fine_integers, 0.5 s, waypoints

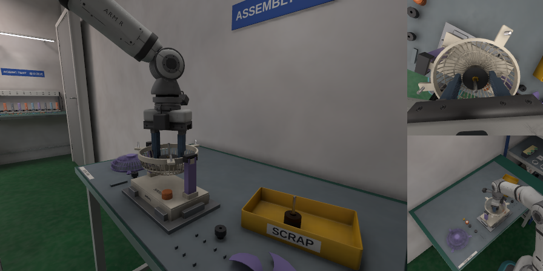R 467 -254 122, 0 0 -100, 28 -96 0, 56. Base. Camera 98 -593 275, 83 53 -19, 54 -84 1
46732,-25376,12153,-31084,-4506,60,5577,0,0,0

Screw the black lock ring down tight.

46680,-25449,12175,-23177,-21197,71,5576,-44,-1,0
